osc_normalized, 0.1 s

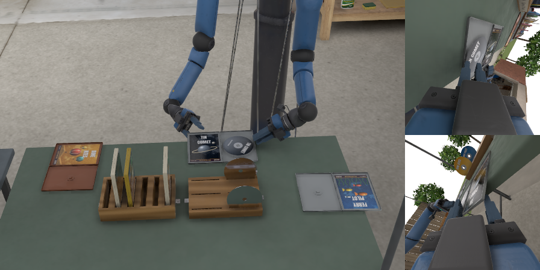R 478 -77 6, 52 86 0, 53 -32 -79, 52. L 434 175 37, 42 -72 -56, 28 -48 83, 14. Base. Camera 1883 748 1303, -68 -39 -63, -48 88 -2

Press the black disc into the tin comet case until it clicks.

[0.000, 0.000, 0.000, 0.000, 0.000, 0.000, -0.11, 0.023, -0.010, 0.017, 0.091, 0.060, -0.007, 0.64, 0.000, 0.000, 0.000]
